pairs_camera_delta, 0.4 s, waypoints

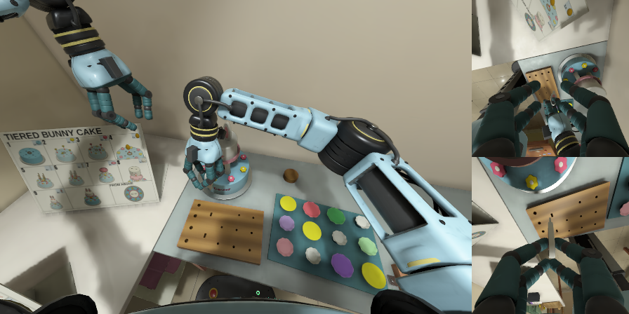R -87 65 426, -12 84 53, 89 33 -32, 3, tips 19 -8 130, 19 11 131, -19 4 130, -19 -6 130. L -236 -89 366, 16 71 69, 45 -67 59, 29, tips 19 23 131, 19 -22 131, -19 -22 131, -19 23 131. Base. Camera 579, 0 -66 -75

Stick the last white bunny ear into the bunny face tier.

R: position x=+3 y=-88 z=-12 rotation rx=+3.2 ry=+20.1 rz=+20.3 grip=-3 thumb thumb_x=+0 thumb_y=+14 thumb_z=-7 index index_x=+0 index_y=-24 index_z=-13 middle middle_x=+0 middle_y=-21 middle_z=-13 ring ring_x=+0 ring_y=+21 ring_z=-12 | L: position x=+0 y=+0 z=+0 grip=+1 thumb thumb_x=+0 thumb_y=+0 thumb_z=+0 index index_x=+0 index_y=+0 index_z=+1 middle middle_x=+0 middle_y=+0 middle_z=+1 ring ring_x=+0 ring_y=+0 ring_z=+0 | base forward=+0 left=+0 turn_left=+0.0
